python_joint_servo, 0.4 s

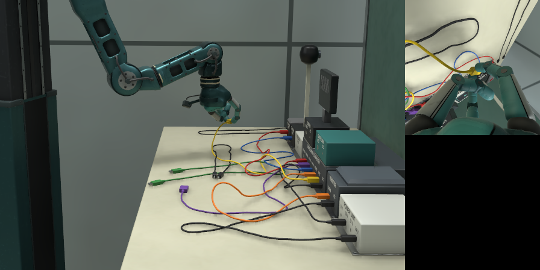R joints -36 16 96 0 -111 -34, 424 318 102, 23 61 -76, 25 72 65, 23, tips 0 29 106, 13 7 151, -13 8 151. Torso joints 790. Base. Camera 907 -1414 480, -30 92 -23, 95 31 1
arm.servo_j([-0.636, 0.278, 1.683, -0.004, -1.943, -0.590])
arm.gripper.move(0.023)
arm.move_thumb(0.000, 0.029, 0.106)
arm.move_index(0.013, 0.007, 0.151)
arm.move_middle(-0.013, 0.008, 0.151)
torso.move(0.790)
base.move(0.000, 0.000, 0.000)

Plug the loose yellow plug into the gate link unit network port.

arm.servo_j([-0.505, 0.317, 1.685, -0.016, -1.977, -0.220])
arm.gripper.move(0.008)
arm.move_index(-0.002, -0.001, 0.143)
arm.move_middle(0.001, -0.001, 0.143)
